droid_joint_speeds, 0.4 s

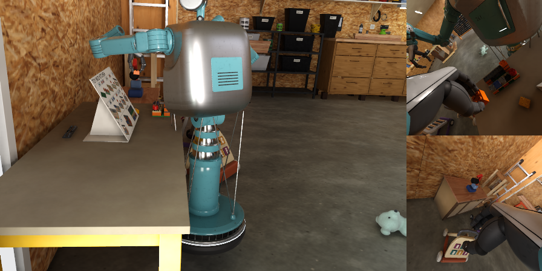R joints 62 54 -19 121 56 -108 40, 503 -329 1034, 0 0 -100, 100 -9 0, 40, tips 15 19 124, 21 74 125, 4 74 125. L joints 88 38 -69 85 114 -90 -69, 496 148 950, 0 -1 -100, 44 90 -1, 26, tips 15 -27 124, 21 -68 125, 4 -68 125. Torso joints 238. Base. Camera -1332 1007 1223, 77 -57 -31, -58 -81 5

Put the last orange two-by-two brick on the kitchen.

[0.02, -0.03, -0.04, -0.06, -0.03, 0.01, -0.02, 0.58, 0.000, 0.000, 0.000, 0.000, 0.000, 0.000, 0.000, 0.000, 0.000, 0.00, -0.03, -0.01, -0.08, -0.01, -0.02, -0.04, 0.89, 0.000, 0.000, 0.000, 0.000, 0.000, 0.000, 0.000, 0.000, 0.000, 0.000, -0.155, -0.023, 0.008]
